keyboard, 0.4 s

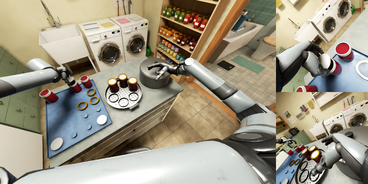R 104 439 484, -86 42 -29, -32 0 95, 96, tips 17 -13 122, 29 106 123, 6 107 125, -13 40 67. L -519 500 486, -1 100 0, 30 1 -96, 60, tips 19 -9 124, 27 -85 125, 6 -85 125, -13 -40 67. Camera 641, 0 81 59, 100 0 0

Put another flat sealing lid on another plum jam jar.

L> d2 f30 s1 l1 x15
